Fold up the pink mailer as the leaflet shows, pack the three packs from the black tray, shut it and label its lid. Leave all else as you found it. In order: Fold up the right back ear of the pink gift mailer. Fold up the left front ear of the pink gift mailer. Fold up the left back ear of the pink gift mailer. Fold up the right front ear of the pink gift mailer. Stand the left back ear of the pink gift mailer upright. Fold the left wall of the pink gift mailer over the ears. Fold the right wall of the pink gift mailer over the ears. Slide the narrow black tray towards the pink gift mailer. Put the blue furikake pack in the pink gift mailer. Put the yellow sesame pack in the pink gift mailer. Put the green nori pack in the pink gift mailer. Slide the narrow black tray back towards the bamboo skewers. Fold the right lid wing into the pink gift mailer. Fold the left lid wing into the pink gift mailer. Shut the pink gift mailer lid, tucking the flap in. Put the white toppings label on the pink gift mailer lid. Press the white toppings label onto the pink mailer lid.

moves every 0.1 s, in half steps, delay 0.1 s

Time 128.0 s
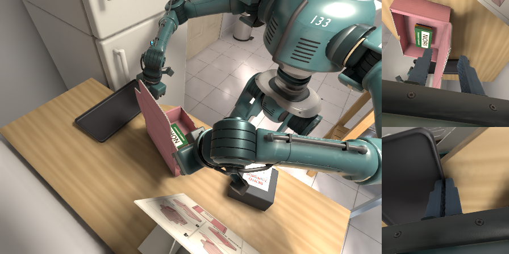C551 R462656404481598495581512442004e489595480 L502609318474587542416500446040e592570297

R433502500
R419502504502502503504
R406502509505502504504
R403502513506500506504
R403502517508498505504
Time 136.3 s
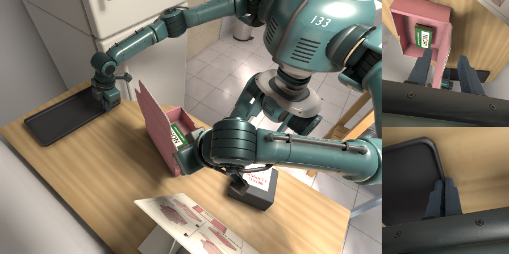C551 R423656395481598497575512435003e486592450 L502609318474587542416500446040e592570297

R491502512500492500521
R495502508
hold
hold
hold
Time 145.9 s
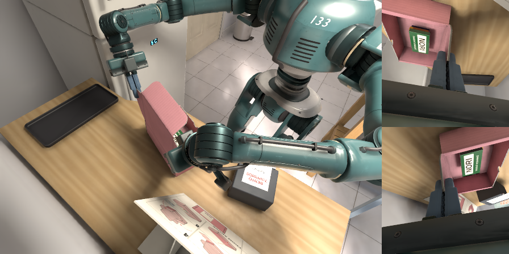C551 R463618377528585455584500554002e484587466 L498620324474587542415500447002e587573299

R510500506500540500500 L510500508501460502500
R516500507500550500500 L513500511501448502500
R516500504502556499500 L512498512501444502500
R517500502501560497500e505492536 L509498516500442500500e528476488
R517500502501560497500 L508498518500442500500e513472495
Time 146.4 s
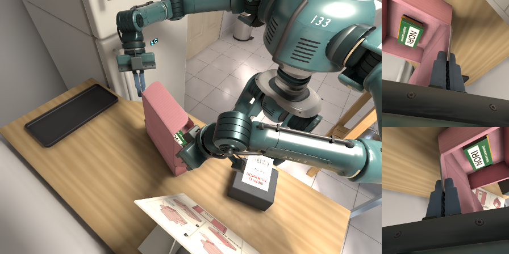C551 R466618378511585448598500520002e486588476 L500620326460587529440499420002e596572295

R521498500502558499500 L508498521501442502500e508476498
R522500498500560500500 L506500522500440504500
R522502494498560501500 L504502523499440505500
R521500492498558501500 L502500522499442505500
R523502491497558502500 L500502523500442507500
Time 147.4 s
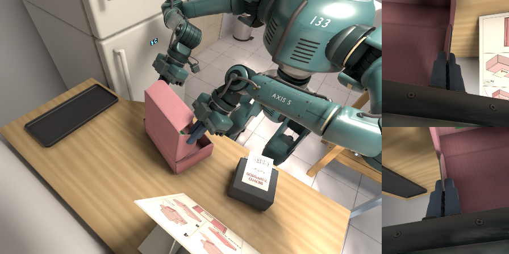C551 R477619377452579462560498420002e486592469 L503621337448581471547498412002e585566300

R529514502481514523500 L512520521485484530500
R529522506481502530500 L518526519480496533500
R528526509478498534500 L521530520476502535500
R528528509479496535500 L518534519475504536500
R526532508478496538500e521538516 L517538518475504536500
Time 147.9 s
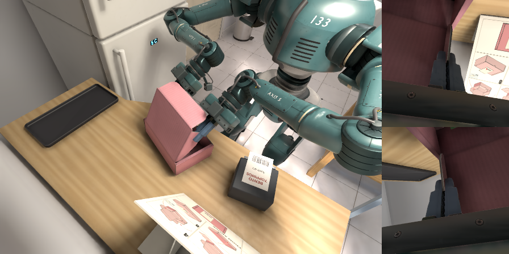C551 R483624379428556458546493412002e489601469 L508625341433557452560503420002e580573304

R524534505480496537500e520536511 L516540516475502536500e471552529
R520534502483494533500e520534507 L513538513477504532500
R517532502486492531500e517530506 L509536511477506525500e489554525
R514528501494490529500e511518507 L507530508478508518500e505554513
R511520498501488525500 L506526506478510510500e510542506
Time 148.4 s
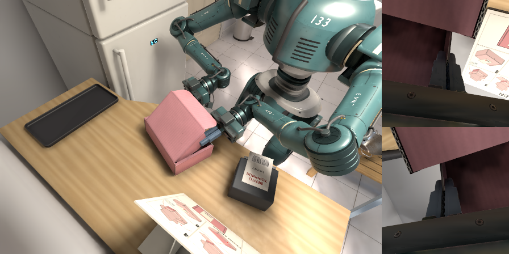C551 R487632382415519450549491413002e495611473 L512633344419518444557504418002e575588310

R507512496505490516500 L503518505485508502500e508524502
hold
R505502492
hold
R505502492504496500512
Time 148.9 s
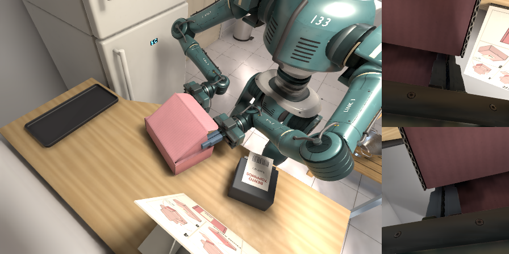C551 R488635383415508447553497415002e496612474 L513636344416507446554500416002e577594311

R503502494 L498504504
R507500500503498501511 L499502503e509506495
R534494522 L500502500
R563492544500500500500
R544490562e508500537
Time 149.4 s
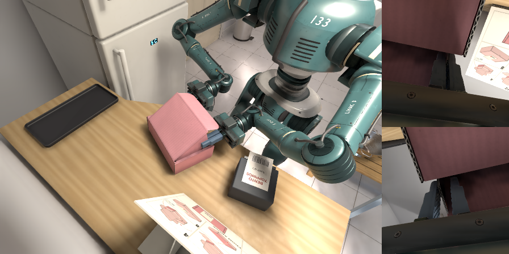C551 R493634386416508446554497416016e496613475 L513636345415508448552499414002e578594310

R503494572502500499500e499472561
R456494556504502495500e492452570
R429492530507502489500e489440560
R423492503522500478500e488442547
R430490483534498466500e490456527
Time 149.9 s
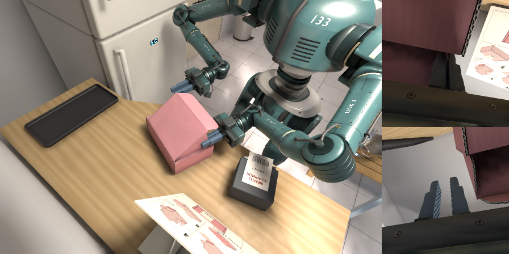C551 R487632399417517447553498416016e496605490 L513636345415508448552498415002e578594310

R439486475540494462500e484456509
R454478474545488466500e472444488
R467470475549484469500
R475464477553480469540
R490456476561468469540e472452452
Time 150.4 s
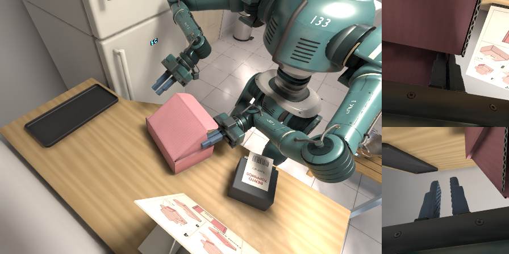C551 R474625392434560455564514424016e490590490 L513636345415508448552498415002e578594310

R507446473565454469540e472454437
R526446469566442466540e473448418
R546450459567430463537e476442396
R564464451561420462500
R575482446549414462500
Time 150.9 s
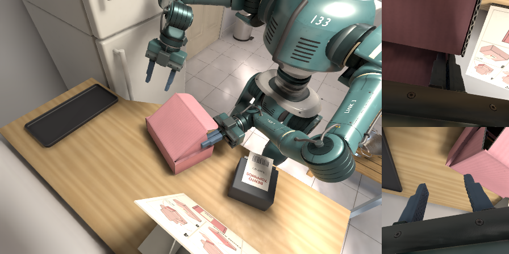C551 R480611383475595480596522482060e483576471 L513636344415508447553498415002e578594310

R580500446538414462500
R579516449527418463500
R571532451517432469500e516508421
R555554459507464484500e514514445
R536564474501490497486
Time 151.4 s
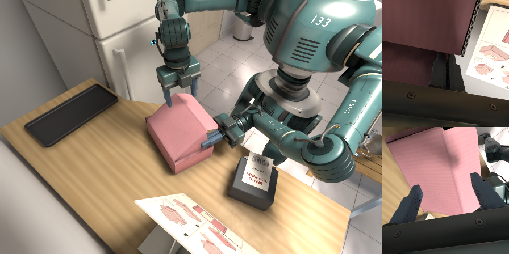C551 R500614369511599504584488552075e485573443 L513636344415508448552498415002e578594310

R519554489494500506500
R508534498492502510500
R501516502
R500504500499500503500 L501502497502500499512
Le508506498
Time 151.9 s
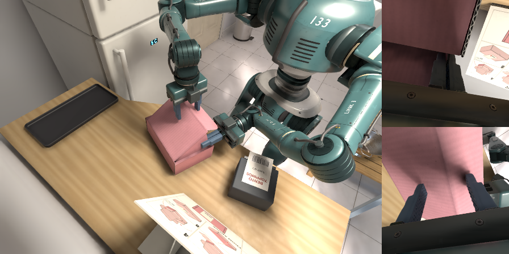C551 R504624367508600501584493553061e486578440 L513636344415508448552498415002e578594310

L513498506500500500510e519520496
L547494528e532548500
L574488531e553558492
L579478493500498500500e584542469
L554472450508500493500e612506446
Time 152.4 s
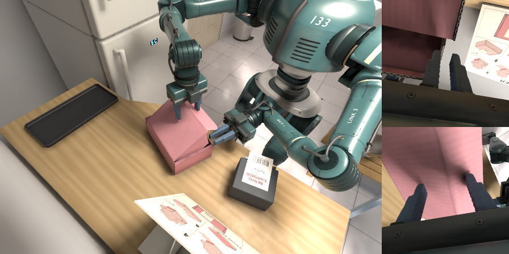C551 R504624367507600501584493554061e486578440 L525634348415509448552498415016e585603309

R500502500 L502476420526506473500e620460432
L459482415539512461500e608434439
L440486433543514459500e570438461
L434490451544512460500e525440476
L429496463544512460540
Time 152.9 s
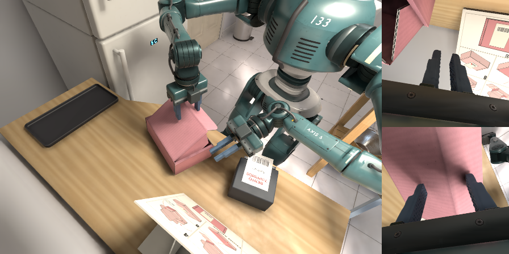C551 R504625367507600501584493554060e486578440 L519629329420547462547509412016e612594294

L422500474545512458540
L418500483545510458540e440470508
L419504501544510460540e423500522
L425512519544512460534e409514535
L427518529543512459500
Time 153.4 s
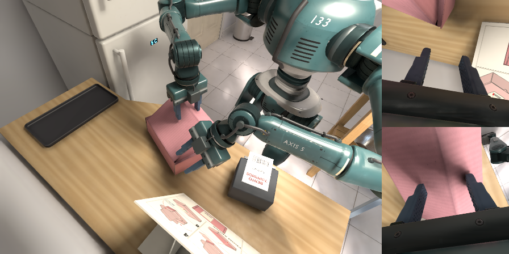C551 R504625367507600501584493554061e486578440 L498629325444583497545528415050e600584295

L440524533537510464500
L453528535533508469500
L460530535531508470500
L462536541525508476500
L462556557515504486500
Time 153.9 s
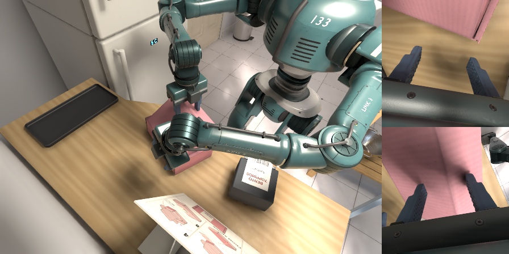C551 R504625367507600501584493554061e486578440 L483635335474591532548541422070e575586310

R498502501498500504496 L469566562
R497506499490500515500 L489558553
R496506498487500521500 L507538531
R498504497490500515500 L508518514
hold
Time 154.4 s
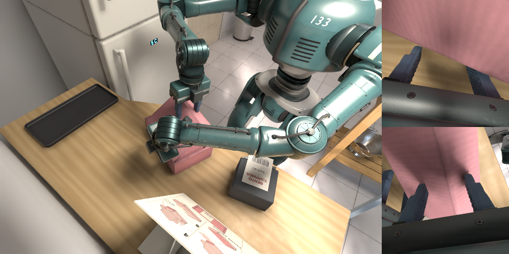C551 R504625367497600494584506554057e485578442 L479649348478591536549542423070e566593322

hold
L499500498
hold
hold
R502506503490502515494 L500498504
R501510506482502529486 L501498506
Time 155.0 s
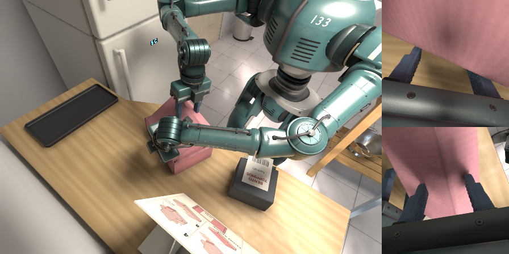C551 R504625367496600494584507553057e485578443 L479649348478591535549542423070e566593321

R498510504477502536500 L501500506
R491508496475502540491 L500500504500502500500
R490510494474502543500
R491512493476500542497
R496516498479500535500
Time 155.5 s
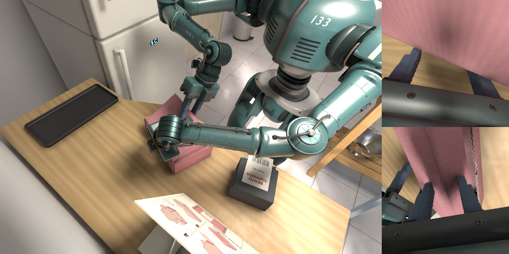C551 R503628367464590474577544546037e484578446 L479649349478591535548542423070e566593321

R500520500483502526500
R502522503493502511500
R505520504502500496500
R505518504511500484500
R505516504515500477512
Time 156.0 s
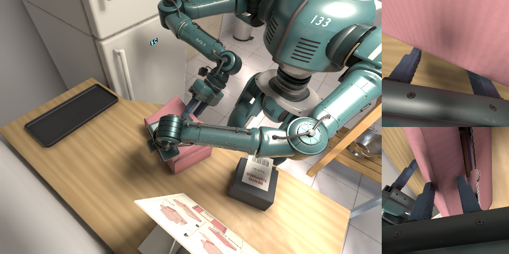C551 R504632368449579465568561540035e485582445 L479649349478591535548542423070e566593321

R508514505514500476500
R510516508511500480519e499498505
R515518510510500482500
R516522511511500484510
R515528510
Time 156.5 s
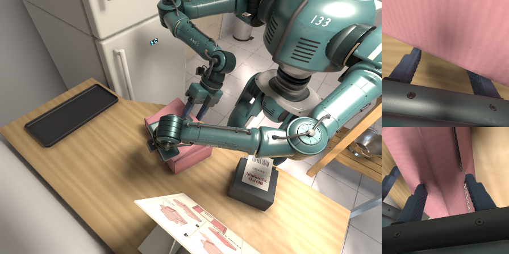C551 R507635369465590475577543546060e485582446 L479649349478591535548542423070e566593321

R511532507
R509534507
R506532506
R504528502501500497500
R501524502 L499496498
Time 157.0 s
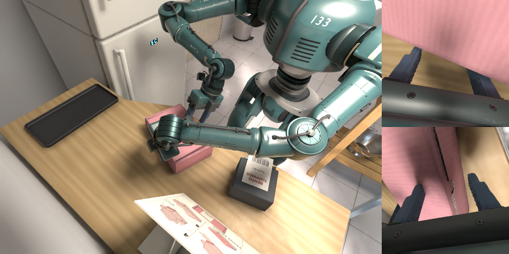C551 R510643371469592477579539548067e486586447 L479649349478591536548542423070e566593322

L499478491
R497502499502500499460 L498456485497500499500
R487470501502500499460 L498448480488506500500e496460489
R474438504502502496460 L498448478476516503460
R452436517498504489468 L506450475456528505500
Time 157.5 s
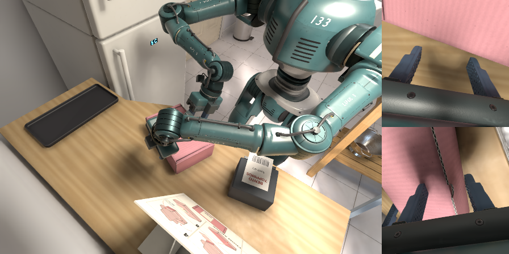C551 R509643371469592477579538548052e485586447 L479641346478592532546539420070e566588320

R435458536499508482500 L512454472440538508500
R422472548500510479500 L518460468432542507500
R418478550500510479500 L525464464431544508500
R420480549500510479500e501482573 L532470463431542508500
R418480550500510479500e505482567 L537476469432542507500
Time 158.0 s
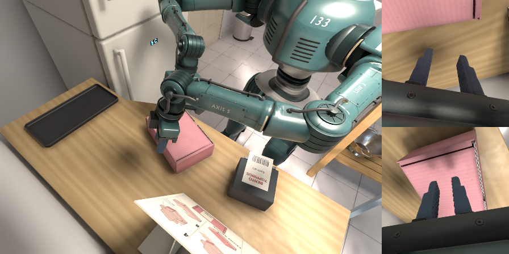C551 R491631381482596478587526542020e483580466 L483629338475596487513491401033e567575316

R418480550500508479500 L544484484432542507500
R423482547499508482500 L549490501431542506500e509464492
R454488529498506489500 L547500521432542507500e498470504
R485496511 L544508532432542507500e482482520
L543512537432542507500
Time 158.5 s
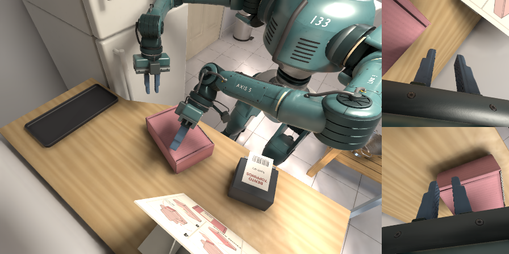C551 R471626392497597478593511535020e484577479 L495625335454569445480431430030e570565312

L537512536437540507500
L521506525461524504500
L507502508
hold
L500500500502500499500
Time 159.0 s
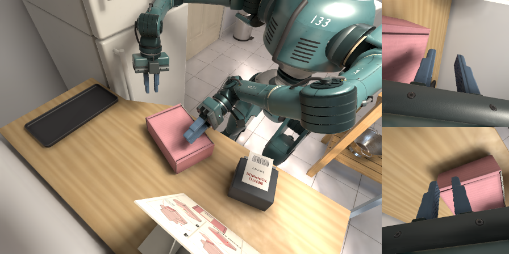C551 R471626392497597478593511535020e484577479 L503627342434540436471408473030e564565319

hold
B499500501
B493498509
R500500500 B482494523
B469489539
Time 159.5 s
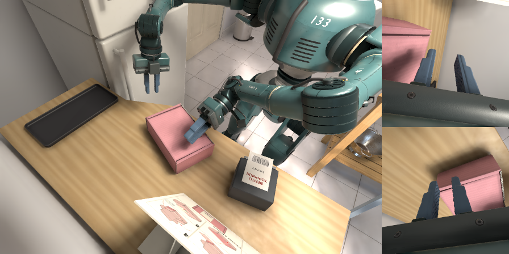C551 R472626392497598478593511536020e485577479 L504627342435541436471409472030e566564319

B458486552
B450483561
B447481566
B446480568
B449481565
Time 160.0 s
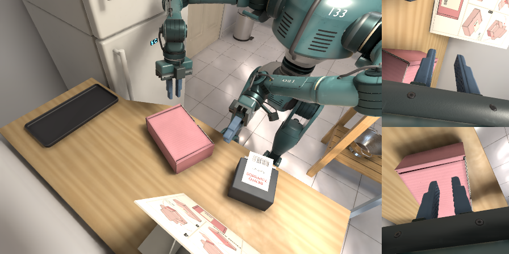C551 R495626387502598478583511554020e489577474 L536627344449541424477409466030e601564334

B455484556
B464488545
B476492531
B489496516
hold
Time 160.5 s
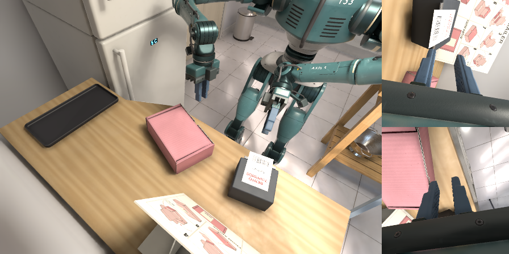C551 R517626387506597478571511569020e494577471 L566627353465541415484409463030e631564356

hold
hold
hold
hold
hold
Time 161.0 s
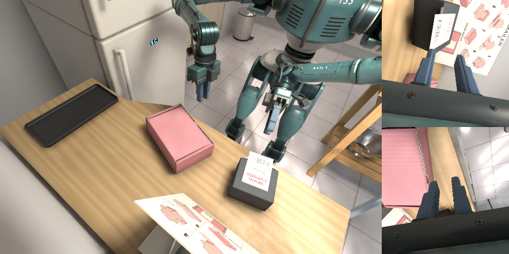C551 R517626386506597478571511570020e494577471 L566627352466541415484409462030e632564356

R459498501499506494500 L497526483490500503497
R419496504496510489500 L495550468479500508497
R403498504495512487500 L493560465477500509500
R406502502495512487500 L493554465477500509493
R405504496496514489500 L492536463483500507500e502554503
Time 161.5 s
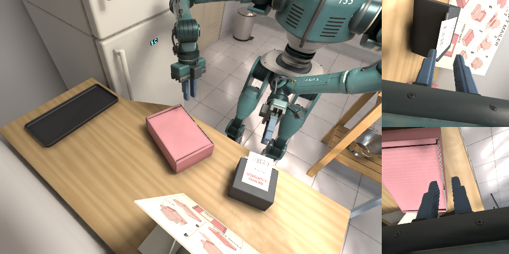C551 R503625386511596476576508565020e494577475 L565636347465529411489404473027e629573357

R406506490496514489500 L489514465489500504500e519546496
R409510486496512489500 L486504464490500503500e522534494
R416512487496510489500 L488504468492502502480e514526496
R449508493498506492500 L493504481497502502500e508514498
R482500497499504498500 L498500492e506508499
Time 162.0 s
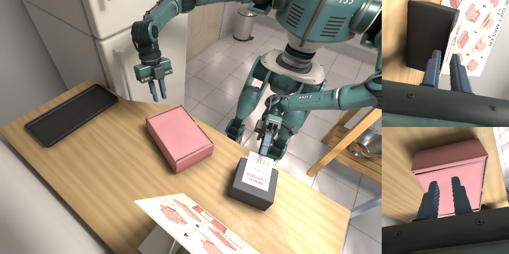C551 R478627383520593470583501556020e495579470 L562641338463516408493401485011e632584357

Le500500500
hold
R499504498
L500506500
L502496503
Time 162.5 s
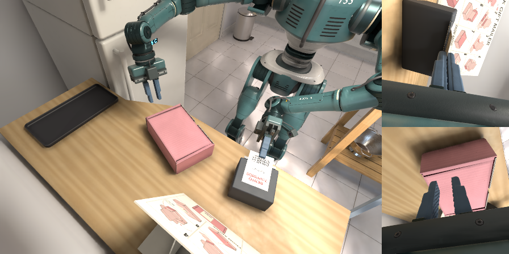C551 R476627383520593469584500554020e495579469 L562640337463514408495401487000e632584357

L503486505
L505470513
L509458523
L513446534
L509438543
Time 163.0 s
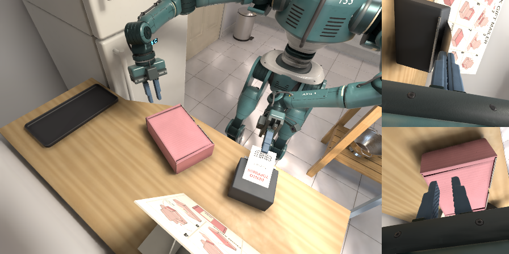C551 R476628383520593469584500554020e495579469 L563634339463516409494401486000e633581356

L479446552498510501500e482468506
L440456556498522501500e467470515
L412476544498526501500e461486521
L399490534498526501500e455496526
L395496527497526502500e454496529
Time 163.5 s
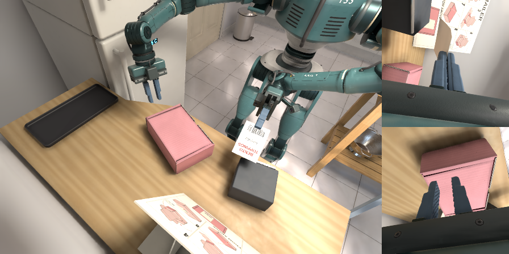C551 R476628383520593469584500554020e495579469 L553622352451515414492401487000e628573358

L392498526497528502500
L392502526498528501500
L394506530500528500500
L400510535499528503500
L400514543499528503500e467538535
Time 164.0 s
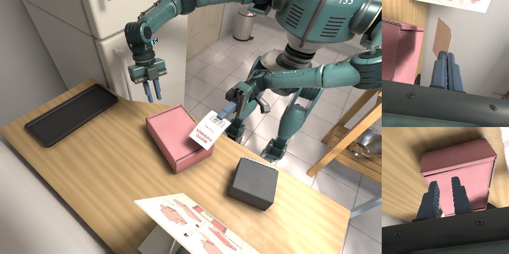C551 R476628383520593469584500554020e495579469 L524622360431513428491401491000e617575366

L404518550498528501500e473556537
L416522550498526501500e478560538
L449516532498516501500e487538526
L484506509
L499502498500502500500
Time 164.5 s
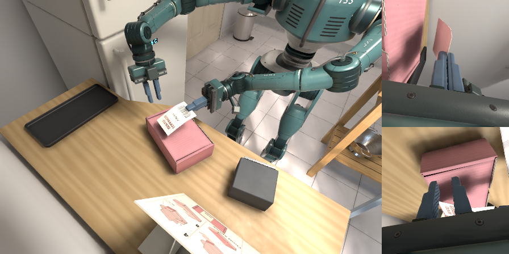C551 R476628383520593469584500554020e495579469 L501626372417511445491401495000e610587376

hold
L500500500
R501500495 L498504501
R517508469 L498530501500502500500
R532518444 L498556504500504500500e506552515
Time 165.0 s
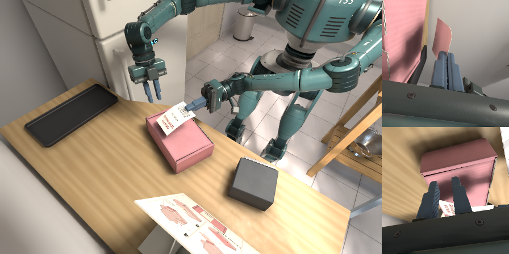C551 R476628382520593469584500554020e495579469 L501626371417510446491401495000e610587376

R538526434 L502552503501502497500e509550511
R539528433 L508538505502500496500e506526506
R540528437 L506524506504500495500
R537530441 L504518502503500494500
R523530464 L503510501502500496500
